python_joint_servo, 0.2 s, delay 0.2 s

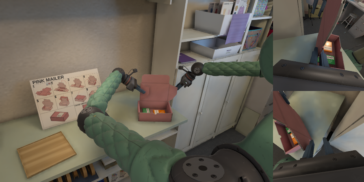R joints 95 57 -105 98 97 -43 -10, 883 -302 150, 38 43 -82, 74 -68 -1, 30. L joints 74 16 -72 56 124 -81 -81, 939 -75 146, -35 -74 -57, -91 42 2, 7. Torso joints 646. Base. Camera -66 473 782, 78 -39 -49, -42 -91 4
right.servo_j([1.650, 0.995, -1.839, 1.707, 1.689, -0.755, -0.175])
right.gripper.move(0.030)
left.servo_j([1.285, 0.276, -1.265, 0.973, 2.163, -1.412, -1.412])
left.gripper.move(0.007)
torso.move(0.646)
base.move(0.000, 0.000, 0.000)

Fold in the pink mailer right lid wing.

right.servo_j([1.682, 1.011, -1.871, 1.764, 1.662, -0.743, -0.122])
right.gripper.move(0.050)
left.servo_j([1.289, 0.277, -1.264, 0.975, 2.164, -1.414, -1.406])
torso.move(0.641)
